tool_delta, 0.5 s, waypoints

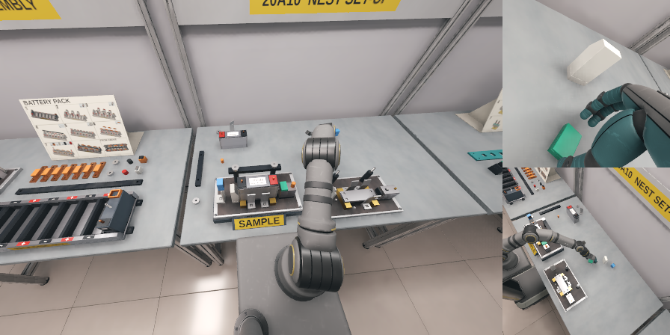R 384 654 626, 0 100 0, 75 0 66, 50, tips 13 8 104, 18 70 105, 4 71 105. Base. Head -6 53. Camera 691, 0 80 61, 100 0 0

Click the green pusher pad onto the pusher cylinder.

R499502524500500499499t500500500i500500500m500500500
